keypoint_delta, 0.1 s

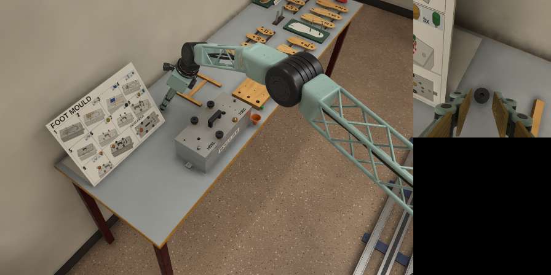R -173 1130 1098, -41 90 15, 34 0 94, 39. Base. Camera 1187, 0 79 62, 100 -1 0

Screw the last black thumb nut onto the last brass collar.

R495510502 B500500500
